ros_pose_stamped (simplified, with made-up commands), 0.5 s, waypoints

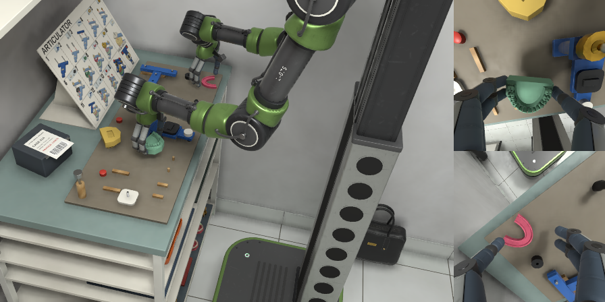R 411 -368 911, 0 0 -100, 51 86 0, 81, tips 0 -50 146, 12 49 147, -12 49 146. L 481 31 930, 0 0 -100, -30 -95 0, 66, tips 0 42 145, 12 -41 147, -12 -41 147. Base. Camera 102 1089 1947, 10 -72 -68, -97 -21 8
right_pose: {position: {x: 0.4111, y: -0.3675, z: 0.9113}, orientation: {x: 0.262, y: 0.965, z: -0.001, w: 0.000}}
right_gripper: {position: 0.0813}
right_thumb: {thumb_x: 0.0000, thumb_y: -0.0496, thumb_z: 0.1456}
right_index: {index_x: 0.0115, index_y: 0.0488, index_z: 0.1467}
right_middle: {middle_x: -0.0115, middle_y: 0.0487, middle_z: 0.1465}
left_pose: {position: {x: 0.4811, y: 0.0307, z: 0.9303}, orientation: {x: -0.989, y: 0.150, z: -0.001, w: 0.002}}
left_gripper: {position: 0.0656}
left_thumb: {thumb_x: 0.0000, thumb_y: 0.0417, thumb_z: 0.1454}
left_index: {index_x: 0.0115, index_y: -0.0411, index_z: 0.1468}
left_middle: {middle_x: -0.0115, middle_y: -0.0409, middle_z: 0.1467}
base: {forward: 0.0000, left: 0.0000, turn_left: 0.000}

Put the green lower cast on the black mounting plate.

right_pose: {position: {x: 0.4120, y: -0.3683, z: 0.9107}, orientation: {x: 0.262, y: 0.965, z: 0.000, w: 0.000}}
right_gripper: {position: 0.0693}
right_thumb: {thumb_x: 0.0000, thumb_y: -0.0406, thumb_z: 0.1456}
right_index: {index_x: 0.0115, index_y: 0.0412, index_z: 0.1467}
right_middle: {middle_x: -0.0115, middle_y: 0.0406, middle_z: 0.1465}
left_pose: {position: {x: 0.4624, y: -0.0823, z: 0.9307}, orientation: {x: -0.998, y: 0.056, z: 0.001, w: 0.002}}
left_gripper: {position: 0.0511}
left_thumb: {thumb_x: 0.0000, thumb_y: 0.0283, thumb_z: 0.1437}
left_index: {index_x: 0.0115, index_y: -0.0294, index_z: 0.1459}
left_middle: {middle_x: -0.0115, middle_y: -0.0293, middle_z: 0.1457}
